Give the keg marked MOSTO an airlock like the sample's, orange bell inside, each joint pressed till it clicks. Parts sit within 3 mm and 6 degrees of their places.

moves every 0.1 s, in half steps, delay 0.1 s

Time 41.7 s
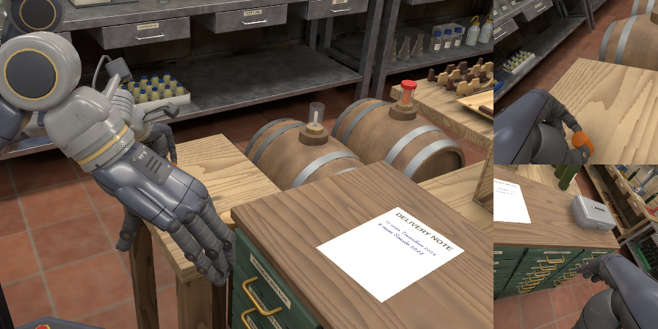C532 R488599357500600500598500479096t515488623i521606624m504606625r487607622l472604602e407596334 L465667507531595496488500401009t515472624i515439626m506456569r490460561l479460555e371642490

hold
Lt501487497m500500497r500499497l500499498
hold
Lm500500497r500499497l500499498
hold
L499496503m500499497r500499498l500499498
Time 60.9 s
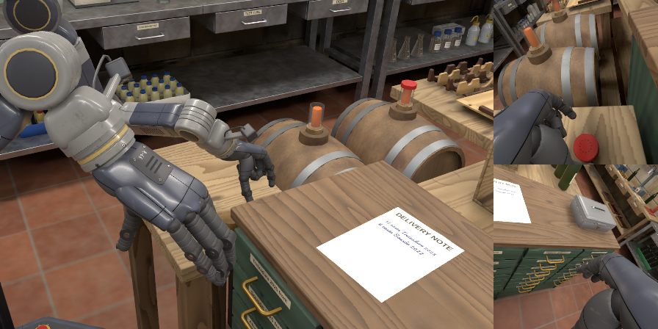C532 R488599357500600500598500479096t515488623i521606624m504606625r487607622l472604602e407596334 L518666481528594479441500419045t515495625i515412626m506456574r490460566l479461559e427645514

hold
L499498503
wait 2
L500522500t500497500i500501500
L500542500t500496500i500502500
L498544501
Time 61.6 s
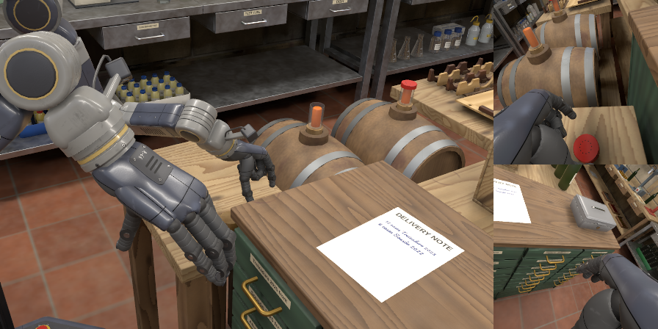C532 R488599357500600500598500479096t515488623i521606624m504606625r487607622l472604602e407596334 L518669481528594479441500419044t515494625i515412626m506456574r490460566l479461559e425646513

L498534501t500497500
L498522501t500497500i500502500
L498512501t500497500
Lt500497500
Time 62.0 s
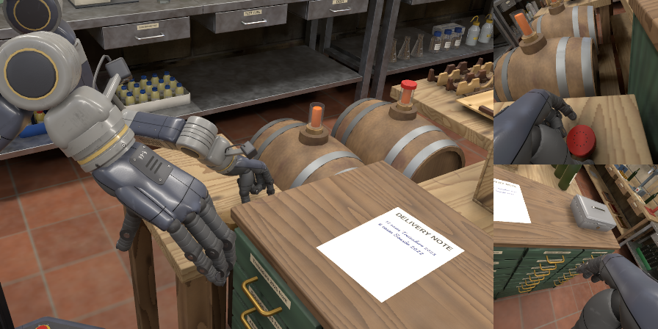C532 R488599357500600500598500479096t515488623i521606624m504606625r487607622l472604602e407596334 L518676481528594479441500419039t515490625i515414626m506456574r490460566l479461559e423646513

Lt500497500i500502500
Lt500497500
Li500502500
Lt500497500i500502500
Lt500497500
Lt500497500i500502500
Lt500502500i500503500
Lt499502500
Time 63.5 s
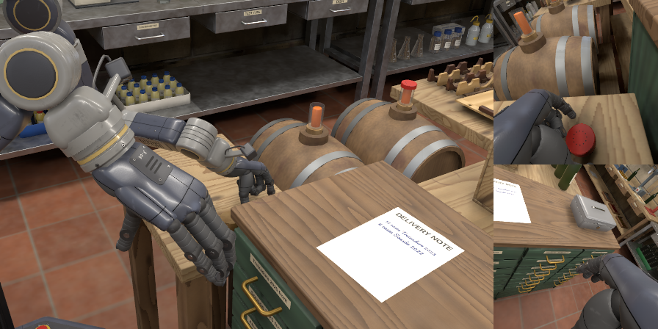C532 R488599357500600500598500479096t515488623i521606624m504606625r487607622l472604602e407596334 L518676481528594479441500419049t515497624i515409625m506456574r490460566l479461559e423646513

Lt500503500i500502500
Lt499500500
Lt500497500i500503500
Lt500496501
L499496503t500496501
L499478503
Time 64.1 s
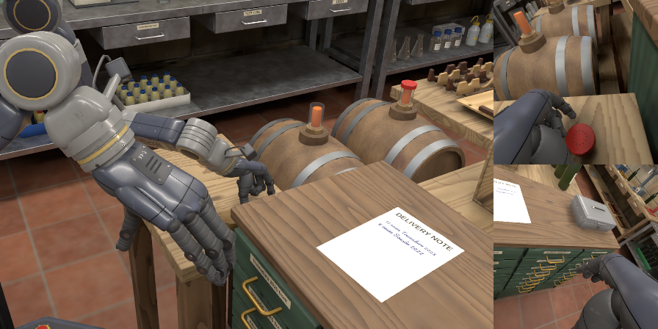C532 R488599357500600500598500479096t515488623i521606624m504606625r487607622l472604602e407596334 L518676481528594479441500419047t515496624i515412625m506456574r490460566l479461559e423646513

L499458503i500499500e516492508
L498452501e521490509
L499456503
L498474501
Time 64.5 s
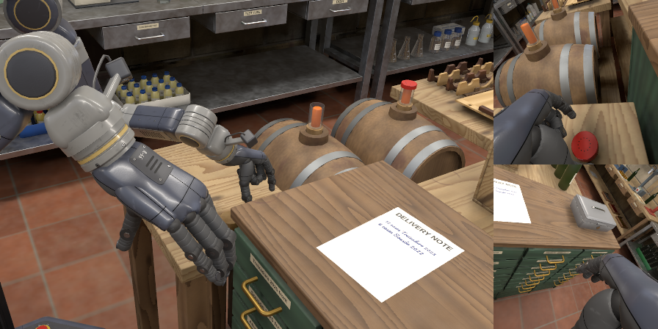C532 R488599357500600500598500479096t515488623i521606624m504606625r487607622l472604602e407596334 L518667481528594479441500419046t515495625i515411625m506456574r490460566l479461559e427645514

hold
hold
hold
L499522503t500497499i500506500
L499542503
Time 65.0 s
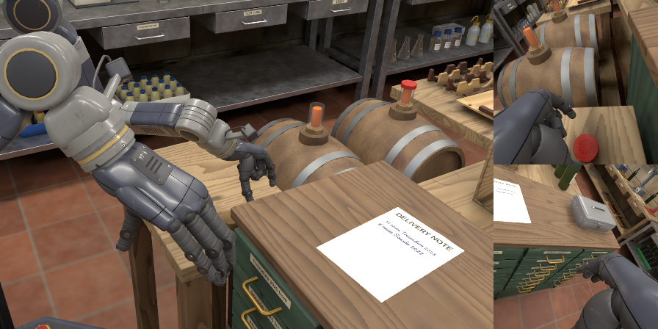C532 R488599357500600500598500479096t515488623i521606624m504606625r487607622l472604602e407596334 L518666481528594479441500419046t515495625i515411625m506456574r490460566l479461559e426645514

L498544501t500497500i500506500
L498534501t500495500i500506500
L498522501t500495500i500506500
L499510503t500496500
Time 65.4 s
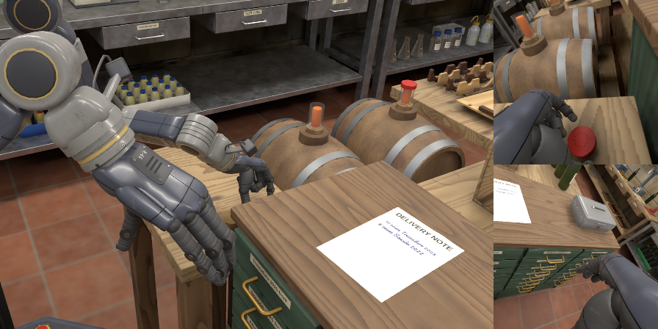C532 R488599357500600500598500479096t515488623i521606624m504606625r487607622l472604602e407596334 L518676481528594479441500419037t515490624i515419625m506456574r490460566l479461559e423646513

L499504503t500496500i500505500
Lt500496500i500505500
hold
Lt500495500i500504500
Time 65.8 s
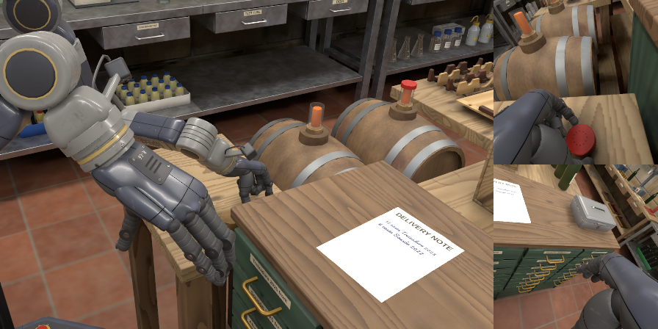C532 R487599357500600500598500479096t515488623i521606624m504606625r487607622l472604602e407596334 L518676481528594479441500419030t515486624i515425625m506456574r490460566l479461559e423646513

Lt500495500i500504500
Li500504500
Lt500499500i500501500
Lt500493499i501506499r500500499
Lt500485498i501514497m500500497r500500497l500500498
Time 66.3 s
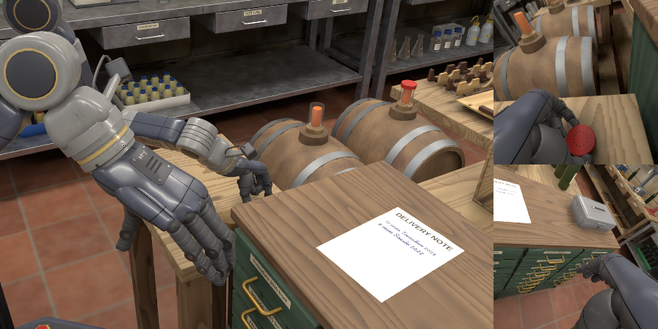C532 R488599357500600500598500479096t515488623i521606624m504606625r487607622l472604602e407596334 L518676481528594479441500419027t516484624i515428625m506457574r490460566l479461559e423646513

Lt501477495i502521494l501500497
Lt501478496m500500497r500500497
Lt501477495i503521494m500500497r500500497l501499497
L498500501m500500497
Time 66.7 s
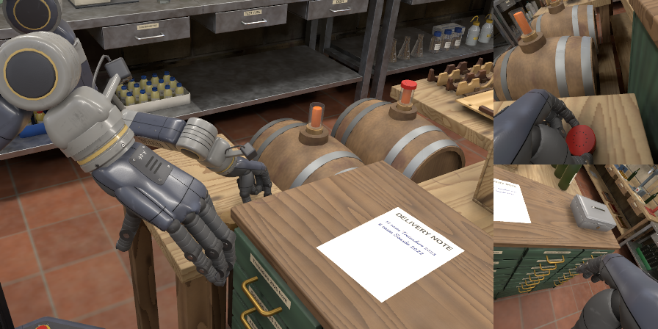C532 R487599357500600500598500479096t515488623i521606624m504606625r487607622l472604602e407596334 L518676481528594479441500419024t516482624i515430625m506456570r490460562l479461556e423646513

L498484501m500500497r500500497l500500498
L499462503m500500497r500500497l500500498
L512452523499496498500t501483497i502516496m500500497l500500498
L525454550500492500500t501490499i501509499m500500497r499499497l500499498
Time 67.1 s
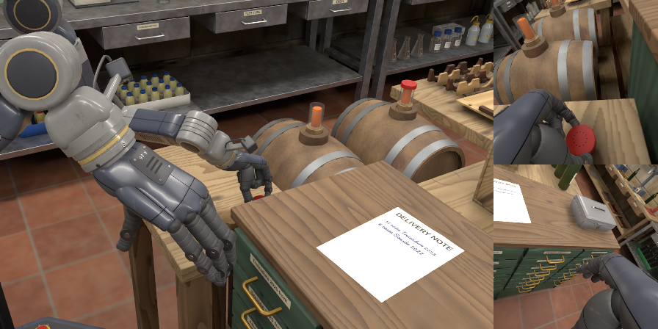C532 R488599357500600500598500479096t515488623i521606624m504606625r487607622l472604602e407596334 L519670483529594480442500418024t515482624i516430625m506456567r491460559l479460553e425645514

L535454568500490500500m500500497l500499498e533484523
L537452573500490500500e537482526
L538452575500490500500i501510498m500499498r500499499l500499499e538480523
L538450575500490500500e538476523
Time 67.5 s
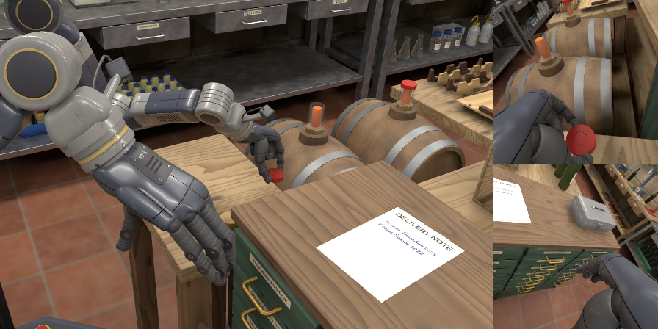C532 R488599357500600500598500479096t515488623i521606624m504606625r487607622l472604602e407596334 L528660499530594482449500414025t515482624i515429626m506456564r490459557l478459552e433642519

L537448573500488500500e540472523
L537450573500488500500r500499499e540470523
L538450575500488500500e540468524
L538450575501488497500e540466524
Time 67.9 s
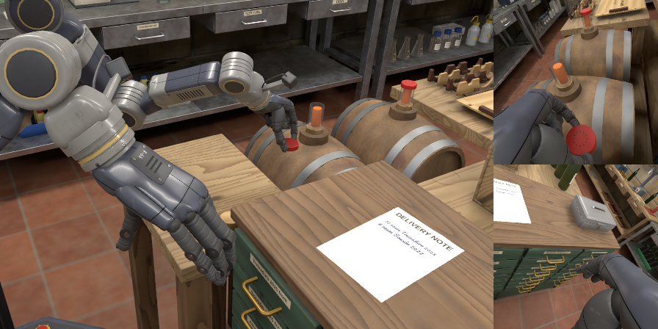C532 R488599357500600500598500479096t515488623i521606624m504606625r487607622l472604602e407596334 L537648516531594484457499410025t515482624i515429626m506455563r490458556l478458551e442635524

L537450573501490497500
L537450573500490500500
L537452573500488500500
L537454573500488500500
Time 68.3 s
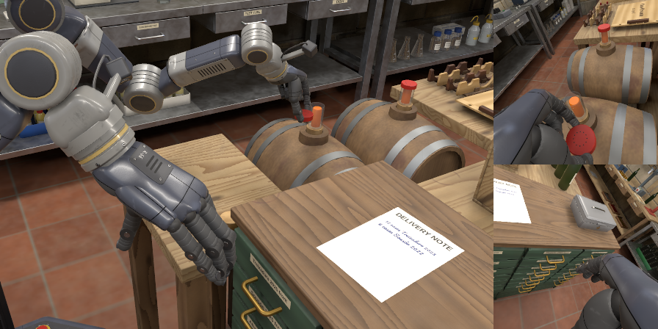C532 R488599357500600500598500479096t515488623i521606624m504606625r487607622l472604602e407596334 L546638532533594487465500406025t515482624i515429626m506455563r490458556l478458551e450626529

L535466570500490500500
L531484565502490499500
L522510547501492497500t501488498i501512497r500499500
L511532528499496498500t501485498i501514497
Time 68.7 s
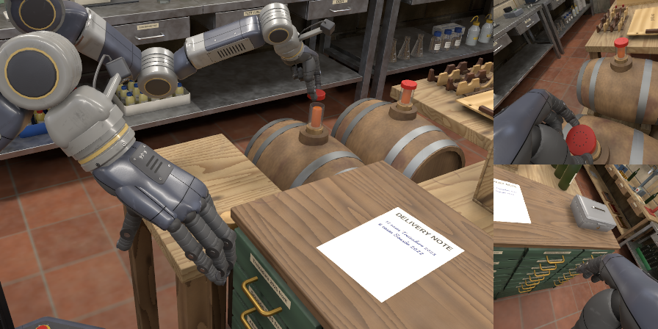C532 R488599357500600500598500479096t515488623i521606624m504606625r487607622l472604602e407596334 L553635546534594490471500404025t515482624i515429626m506455563r490458556l478458551e456619531

L503528512t501486498
L499510503t501490499i501510498
hold
L497500499
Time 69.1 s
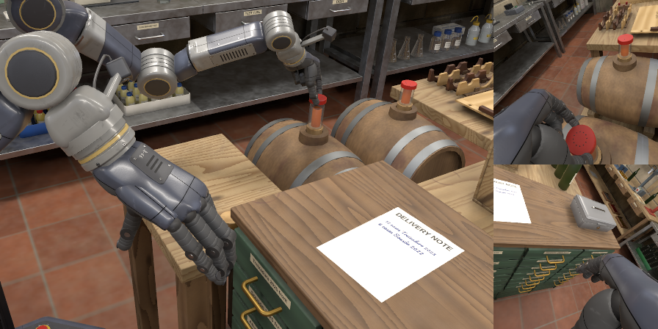C532 R488599357500600500598500479096t515488623i521606624m504606625r487607622l472604602e407596334 L554639547534594490472499404025t515483625i515429625m506455563r490457556l478458551e455620531

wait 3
L497498499
hold
hold
L498506501e500496504
L499512503
L497512503
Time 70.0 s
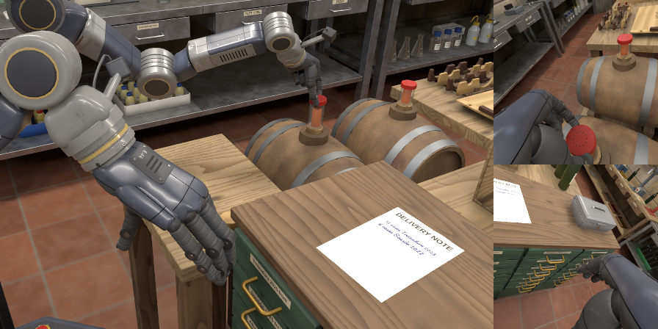C532 R488599357500600500598500479096t515488623i521606624m504606625r487607622l472604602e407596334 L554640547534594490472500404025t515483625i515429625m506455563r490457556l478458551e454620532

L497510499
L497510499
L497508499
L498504501
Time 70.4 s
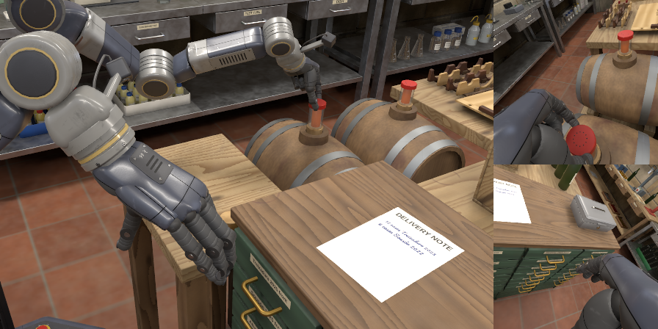C532 R488599357500600500598500479096t515488623i521606624m504606625r487607622l472604602e407596334 L554643547534594490472499404025t515483625i515429625m506455563r490457556l478458551e454621531

hold
hold
hold
Lt500495499i501505499
L498500501t500501500i500501500
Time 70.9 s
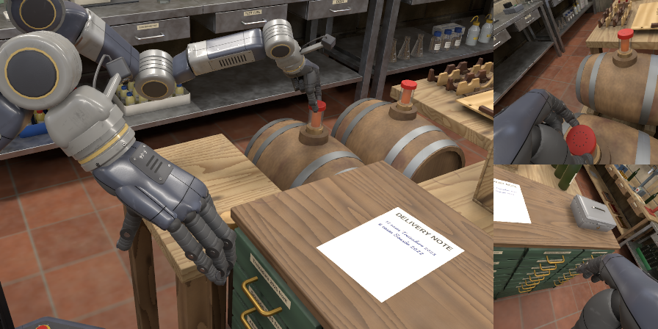C532 R488599357500600500598500479096t515488623i521606624m504606625r487607622l472604602e407596334 L554643547534594490472499404025t515483625i515429625m506455563r490457556l478458551e454621531

Lt500502500i500498500
L497496499t500503500i500497500
L497484499t500503500i500496500
L498472501t500507500i500491500m500501503r500501502l500501501
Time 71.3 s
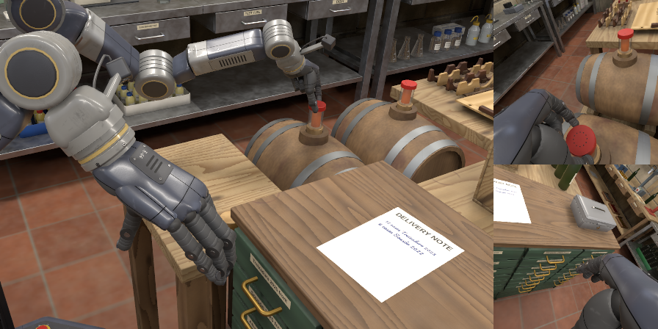C532 R488599357500600500598500479096t515488623i521606624m504606625r487607622l472604602e407596334 L554643547534594490472499404029t515485625i515426626m506455563r490457556l478458551e454621531

L500474511t500503500m500501506r500500504l500502504
L502482521m500500507r500501504l500501503
L507492534m500500506r500503504l501501505
L511498541m500500505r500503504l501501504
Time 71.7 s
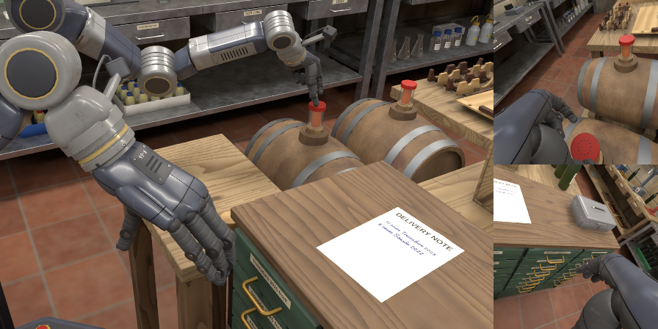C532 R488599357500600500598500479096t515488623i521606624m504606625r487607622l472604602e407596334 L555638551534594490472500404037t515489625i515418626m506456569r490458560l478460554e456618533

L506510530m500500504r500502504l501501504
L500520511r500500502l500500502
L496528502r500500502l500500502
L497532499r500500502
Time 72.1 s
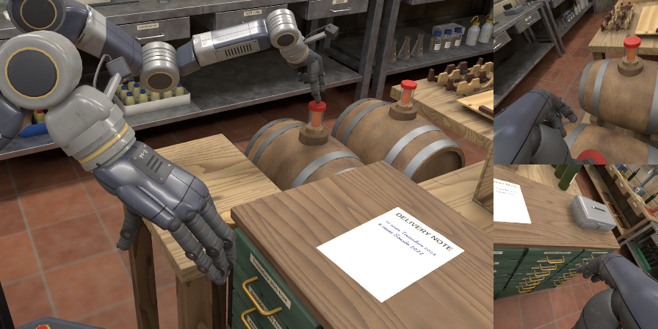C532 R488599357500600500598500479096t515488623i521606624m504606625r487607622l472604602e407596334 L556640556534593489472499404037t515489624i515418626m506456574r490460564l479461559e455618533

L497544499t499499500
L499554498r500499501
L502558499t497499500
L501562497t496499501
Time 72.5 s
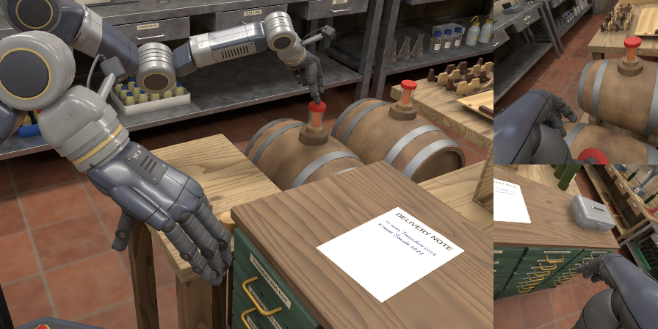C532 R486599356500600501598500479096t515488623i521606624m504606625r487607622l472604602e407596334 L556641556536592488471499404037t518489624i515418626m506456574r490460566l479461560e455618533

L501564497t495499501
Lt494498501
L503562497t492498501
hold
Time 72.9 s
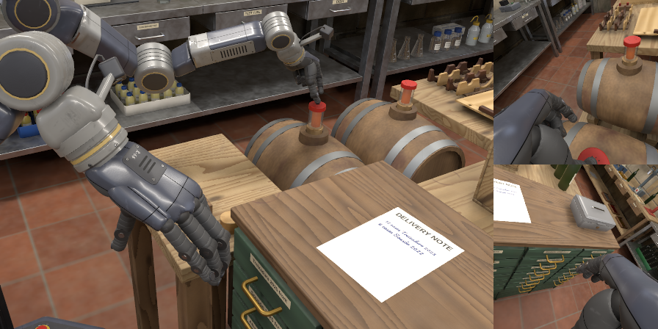C532 R486599357500600501598500479096t515488623i521606624m504606625r487607622l472604602e407596334 L556641556536592486471497404037t519489624i515418626m506456574r490460566l479461560e455618533

L503558497t491502501i500496500
L503536497t490513501i500487500
L503512497t490524498i500480499e503498501
L502484495t490530494i500481498
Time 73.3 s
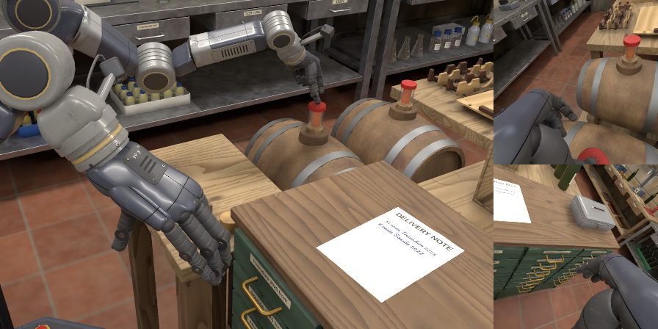C532 R487599357500600500598500479096t515488623i521606624m504606625r487607622l472604602e407596334 L556641556535593487471497404042t517490625i515410626m506456574r490460566l479461560e456617534

L497456493t493527492i501488498
L484420494t501509497
L468412491t506498502
L451426486t506494504
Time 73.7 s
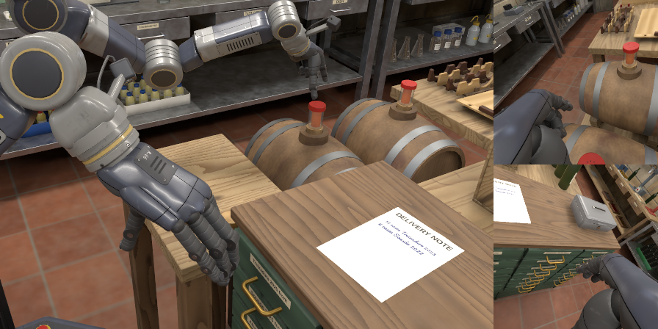C532 R488599357500600500598500479096t515488623i521606624m504606625r487607622l472604602e407596333 L555630555534593489472499404078t510518620i515394624m506456574r490460566l479461560e457614535

L437444479
L437458479e483514511
L447468483e485510511
L468484490
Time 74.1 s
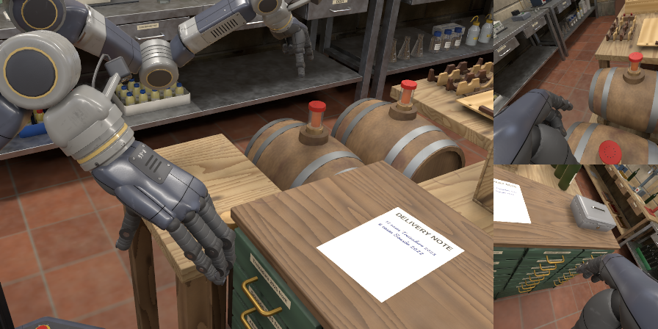C532 R488599357500600500598500479096t515488623i521606624m504606625r487607622l472604602e407596333 L542618551534593490472500404073t515513623i515394624m506456574r490460566l479461560e453617537

L488494496
hold
hold
L498500501
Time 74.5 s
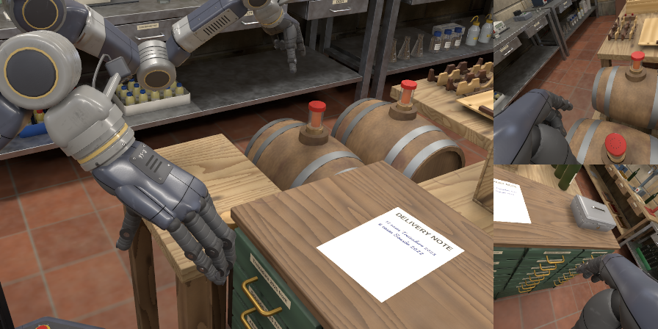C532 R488599357500600500598500479096t515488623i521606624m504606625r487607622l472604602e407596334 L540616550534593490472500404072t515513623i515394624m506456574r490460566l479461560e453618537

hold
hold
hold
hold
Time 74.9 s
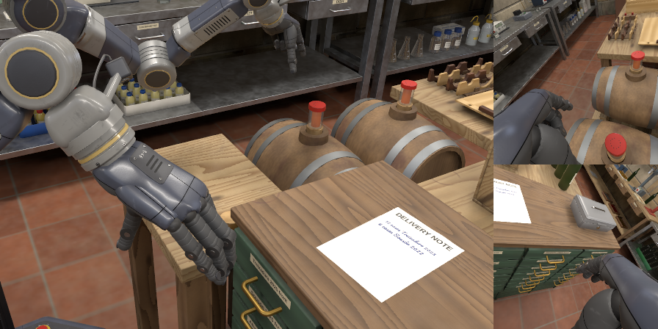C532 R488599357500600500598500479096t515488623i521606624m504606625r487607622l472604602e407596334 L540616550534594490472499404072t515513623i515394624m506456574r490460566l479461560e453618537

hold
hold
hold
hold
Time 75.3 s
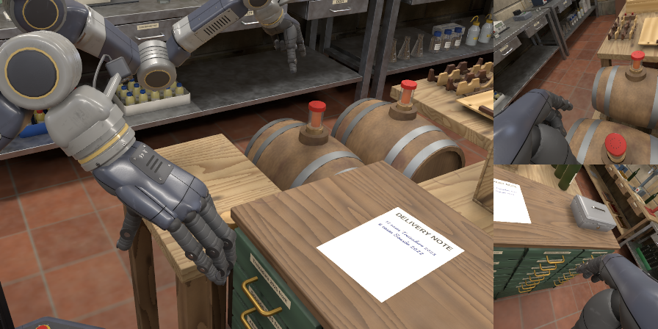C532 R488599357500600500598500479096t515488623i521606624m504606625r487607622l472604602e407596334 L540617550534594490472499404072t515513623i515394624m506456574r490460566l479461560e453618537

done
